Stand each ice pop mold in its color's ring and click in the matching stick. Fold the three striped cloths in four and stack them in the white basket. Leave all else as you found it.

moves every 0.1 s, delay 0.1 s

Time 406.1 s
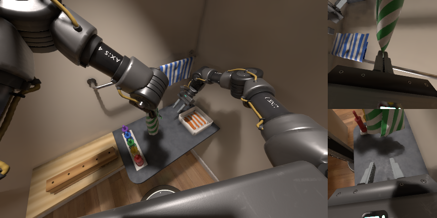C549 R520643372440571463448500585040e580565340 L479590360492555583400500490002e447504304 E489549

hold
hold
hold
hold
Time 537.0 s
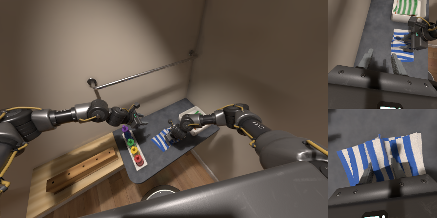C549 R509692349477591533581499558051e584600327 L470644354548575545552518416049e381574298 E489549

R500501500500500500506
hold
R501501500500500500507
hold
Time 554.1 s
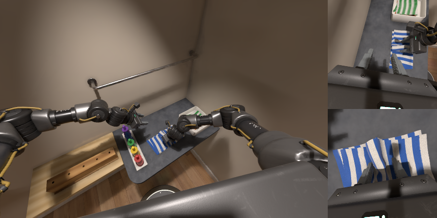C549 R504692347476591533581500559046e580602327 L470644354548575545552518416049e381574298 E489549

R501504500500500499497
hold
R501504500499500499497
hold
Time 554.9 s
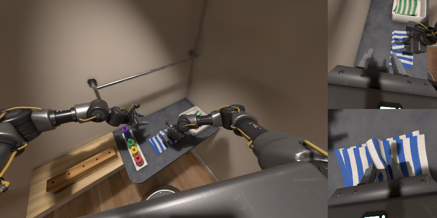C549 R504692347476592532581500559036e580602327 L470644354548575545552518416049e381574298 E489549

R501504500500500500497
hold
R501504500500500499497
hold
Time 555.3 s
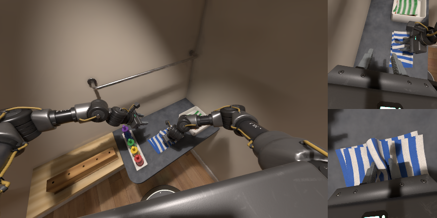C549 R504692347476591533581500559030e580602327 L470644354548575545552518416049e381574298 E489549

hold
hold
R501504500500500500495
hold
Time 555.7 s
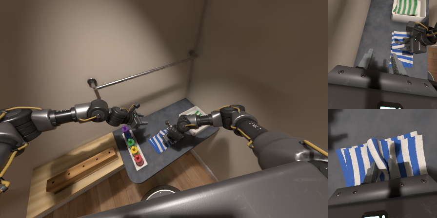C549 R504692347476591533581500559025e580602327 L470644354548575545552518416049e381574298 E489549

hold
hold
R501504500499500499495
hold
R501504500500500500497
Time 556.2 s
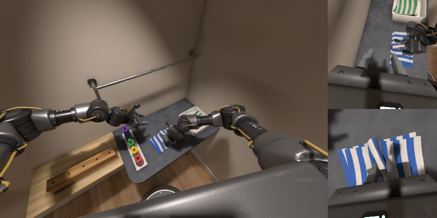C549 R504692347476591533581500559021e580602327 L470644354548575545552518416049e381574298 E489549

R501504500500500500500
hold
hold
R501502500500500499497
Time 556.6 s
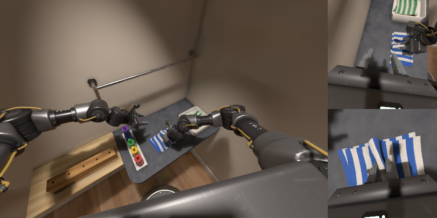C549 R504692347476591533581500559018e580602327 L470644354548575545552518416049e381574298 E489549

R501501500500500499504
R501500500500500500506
R501499500500500500504
hold
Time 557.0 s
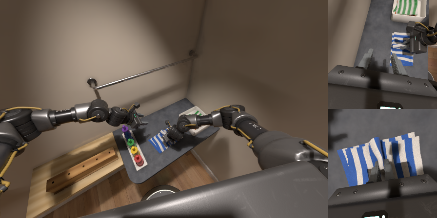C549 R504692346476591533581500559012e580602326 L470644353548575545552518416049e381574298 E489549

R500499500
R499499500
R499499500500500500490
hold
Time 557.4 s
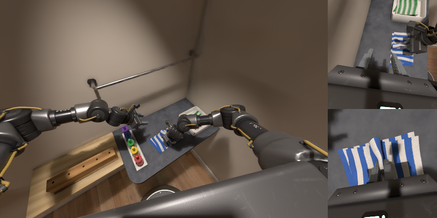C549 R504691346476591533581500559009e580602326 L470644353548575545552518416049e381574298 E489549

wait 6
R500497500
R500493500
R500489501
R499487502
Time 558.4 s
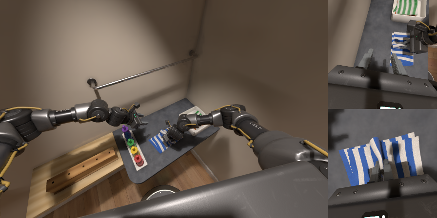C549 R504690346476591533581500559009e580601327 L470644353548575545552518416049e381574298 E489549

R499486502
R499486502
R499488501e500492505
R499492501e500493505
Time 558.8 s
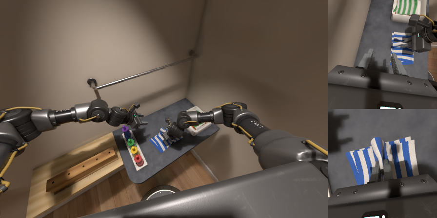C549 R504685347476591533581500559009e581599328 L470644353548575545552518416049e381574298 E489549

hold
R500499500
hold
R500499500500500501500
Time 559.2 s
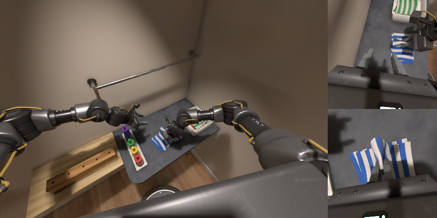C549 R504682348477591533581500559009e581597329 L470644353548575545552518416049e381574298 E489549

hold
R500500499
hold
hold
hold
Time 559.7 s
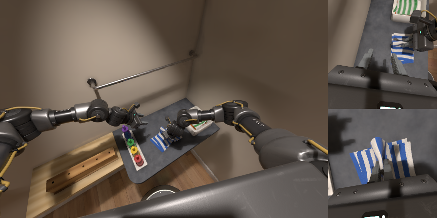C549 R504682347476591533581500559009e581597329 L470644353548575545552518416049e381574298 E489549

R500498500
R500495501
R499492502
R499491502
R499490502
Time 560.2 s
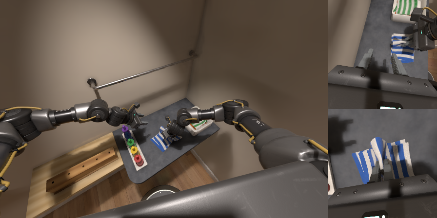C549 R503680348476591533581500559009e581596329 L470644353548575545552518416049e381574298 E489549

R499490502
R499492502
R499495501
R499497500
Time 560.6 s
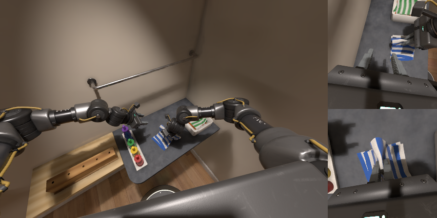C549 R503677349476591533581500559009e581594331 L470644353548575545552518416049e381574298 E489549

hold
hold
hold
R500496501
R500492502500500499500
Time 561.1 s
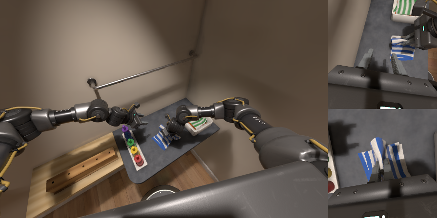C549 R503676349476591533581500559009e581594331 L470644353548575545552518416049e381574298 E489549

R499486503
R499484504
R500482504
R501482504e500486506
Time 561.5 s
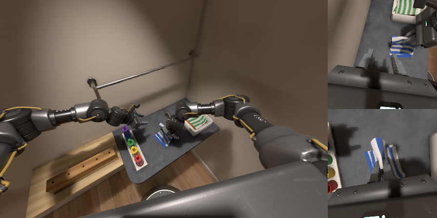C549 R503671350476591533581500559009e580591332 L470644353548575545552518416049e381574298 E489549

R504483505
R506484505
R508485505
R509485505500501500500
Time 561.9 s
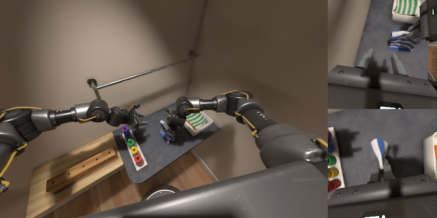C549 R504664352476591533581500559009e581586334 L470644353548575545552518416049e381574298 E489549

R510485505
R511486505500501500500
R513487505
R513488506500501500500
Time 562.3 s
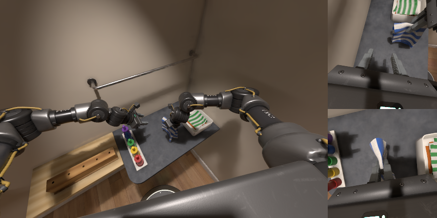C549 R509659354477591533581500558009e585582335 L470644353548575545552518416049e381574298 E489549

R513489507
R514491507500501500500
R515492507500501500500
R516492507
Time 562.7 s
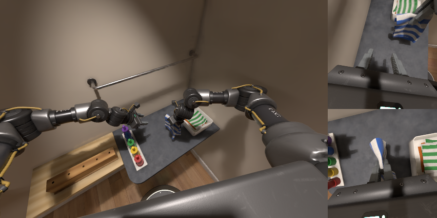C549 R514655356477591533582500557009e590579334 L470644353548575545552518416049e381574298 E489549

R515493507500501500500
R515494507
R513495506500501500500
R509496504e508493499
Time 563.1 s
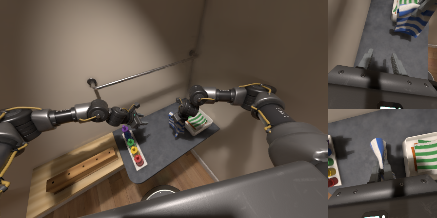C549 R520652359477591534583500556009e595577333 L470644353548575545552518416049e381574298 E489549

R505498502
hold
hold
hold
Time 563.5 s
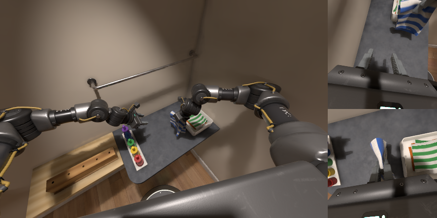C549 R522651360478591534583500556009e598575333 L470644353548575545552518416049e381574298 E489549

hold
hold
hold
hold
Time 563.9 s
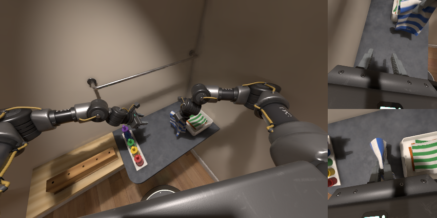C549 R522651360478591534583500556009e598575333 L470644353548575545552518416049e381574298 E489549

hold
hold
hold
hold
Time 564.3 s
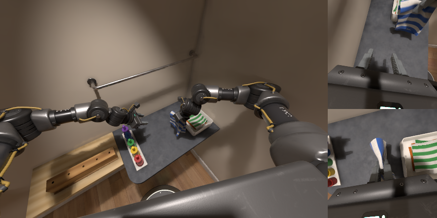C549 R522651360478591534583500556009e598575333 L470644353548575545552518416049e381574298 E489549

hold
R504501502500500499500
R508502505
R514504508501500498500
R517505510502500498500
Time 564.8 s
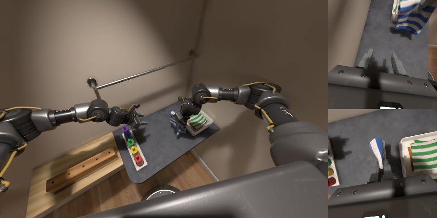C549 R524651361478592534583499556009e598575332 L470644353548575545552518416049e381574298 E489549

R519506511502500497500
R519506511502501497500
R519506511502501497500
R519506510502500497500
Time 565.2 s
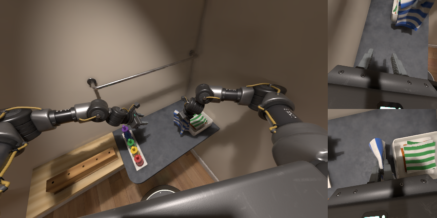C549 R530654365482592536583495556009e602575330 L470644353548575545552518416049e381574298 E489549

R518507511502500498500
R518507511502500498500
R518508511
R518508510501500498500
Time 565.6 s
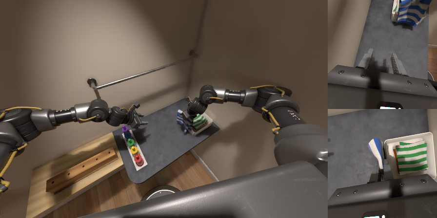C549 R538657370485591538583491555009e606576328 L470644353548575545552518416049e381574298 E489549

R517509510
R517508511501500498500e507500496
R517508511e507499496
R517508511501500499500e507499496
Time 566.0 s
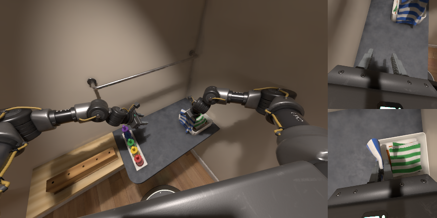C549 R545660374487591539583488555009e609577326 L470644353548575545552518416049e381574298 E489549

R517508510
R518508510
R517508511501500500500
R517508510501500499500
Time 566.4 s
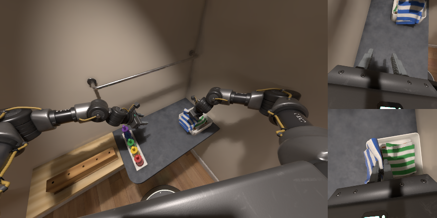C549 R552663378488591540582487555009e612577324 L470644353548575545552518416049e381574298 E489549

R517508510
R517509510501500499500
R517509511501500498500
R517509511502500498500
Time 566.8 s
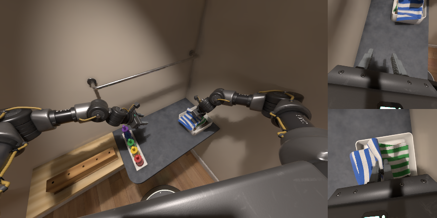C549 R559667382489591541582486555009e614578322 L470644353548575545552518416049e381574298 E489549

R516510510
R516512509501500499500
R515513508
R513514508
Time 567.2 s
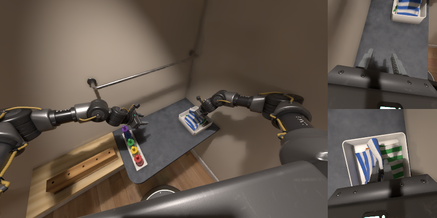C549 R565671386491590542582483555009e615580321 L470644353548575545552518416049e381574298 E489549

R512516508
R512517507501500499500
R511516507e495504502
R511516506e494504503
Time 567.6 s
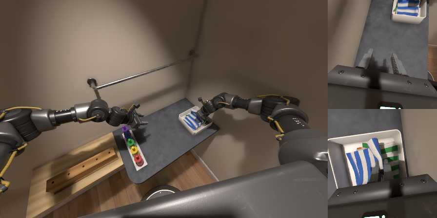C549 R570677389491590542582482555009e614583321 L470644353548575545552518416049e381574298 E489549

R508513505e495506501
R506510503
hold
hold
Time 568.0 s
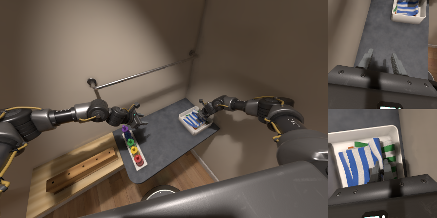C549 R574683392492590543582482555009e612585321 L470644353548575545552518416049e381574298 E489549

R500500500
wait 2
R500500500500500500514
R500499500500500500511
hold
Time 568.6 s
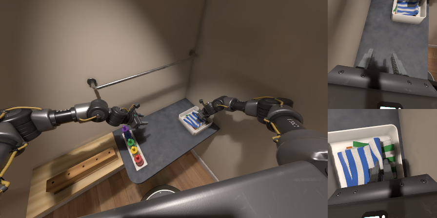C549 R574684392492590543582481555009e612585321 L470644353548575545552518416049e381574298 E489549

hold
R500500499
hold
hold
R502497501
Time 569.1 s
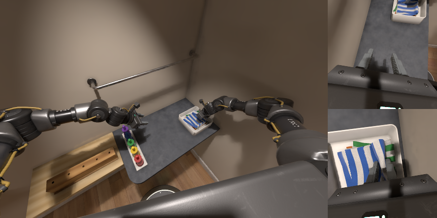C549 R574683392492590543582481555020e612585321 L470644353548575545552518416049e381574298 E489549

R503493502
R504490503500501499500
R504490503
R505490503500500499500
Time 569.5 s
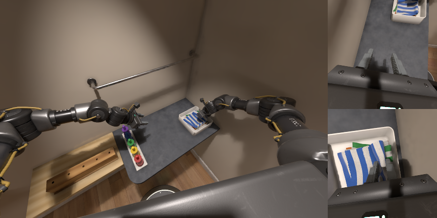C549 R575681393492590543582481554020e613584321 L470644353548575545552518416049e381574298 E489549

R505490503501500499500
R504489502501500499500
R503489502501500499500
R502489501
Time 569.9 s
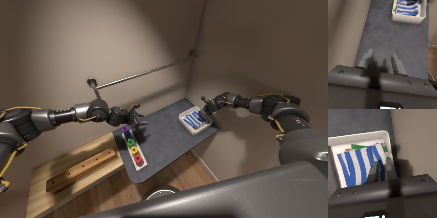C549 R577677394494590544582479554020e614582321 L470644353548575545552518416049e381574298 E489549

R501490501500500499500
R500490500500500499500
R498489500
R498489499
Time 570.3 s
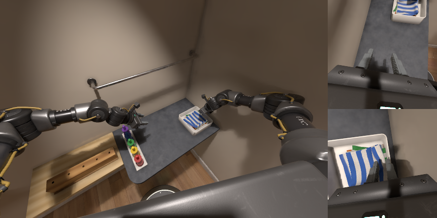C549 R577673394495590544581478554020e615580321 L470644353548575545552518416049e381574298 E489549

R497489499
R496490498
R495490499500500500505
R494489498
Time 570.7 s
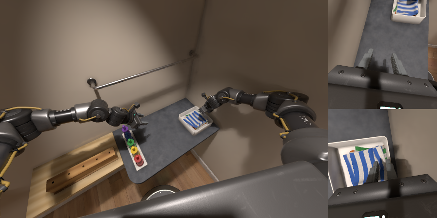C549 R576668393495590544581478554020e616577321 L470644353548575545552518416049e381574298 E489549

R491487497
R487482495499500501500
R483478494498500502504e500487504
R480476494497498502500e496486507
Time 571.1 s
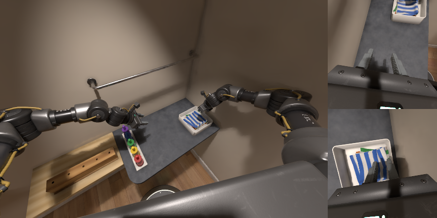C549 R572663392494590544581479554029e617575321 L470644353548575545552518416049e381574298 E489549

R478477494496496501505e493486509
R476479494494494500500
R476480495493494500504
R475480495493493500500
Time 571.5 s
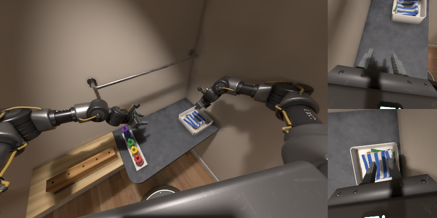C549 R563653390490592538578484560038e614570325 L470643354548575545552518416049e381574298 E489549

R476481494493493500500
R480484495494494500500
R486488497496496500500
R492493498
